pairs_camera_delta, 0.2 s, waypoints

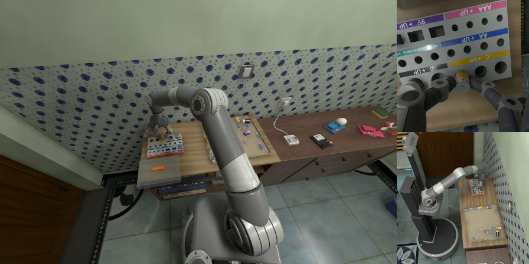R -248 21 913, -5 70 71, -100 -8 2, 22, tips 0 -24 176, 30 112 167, 0 21 178, -30 112 167. Base. Camera 1651, 0 -63 -78

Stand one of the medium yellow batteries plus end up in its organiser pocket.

position x=-1 y=+10 z=+7 grip=-14 thumb thumb_x=+0 thumb_y=+2 thumb_z=-1 index index_x=+0 index_y=+1 index_z=-1 middle middle_x=+0 middle_y=-4 middle_z=-2 ring ring_x=+0 ring_y=+1 ring_z=-1 | base forward=+0 left=+0 turn_left=+0.0
